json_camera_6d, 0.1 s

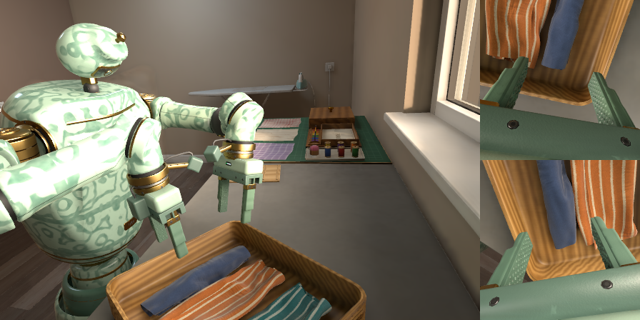R -130 154 582, 19 91 37, 64 17 -75, 67. L -13 112 673, -8 99 15, -65 -16 75, 69. Base. Camera 454, -8 -94 -33
{"right": {"position": [-0.130, 0.154, 0.582], "rotation": [0.743, -0.377, 0.553, 0.642, 0.170, -0.748], "gripper": 0.067}, "left": {"position": [-0.013, 0.112, 0.673], "rotation": [-0.759, 0.037, -0.650, -0.646, -0.164, 0.746], "gripper": 0.069}, "base": [0.000, 0.000, 0.000]}

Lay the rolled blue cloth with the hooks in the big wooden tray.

{"right": {"position": [-0.146, 0.155, 0.568], "rotation": [0.746, -0.364, 0.558, 0.642, 0.169, -0.748], "gripper": 0.067}, "left": {"position": [-0.010, 0.106, 0.674], "rotation": [-0.761, 0.060, -0.646, -0.646, -0.166, 0.746], "gripper": 0.071}, "base": [0.000, 0.000, 0.000]}
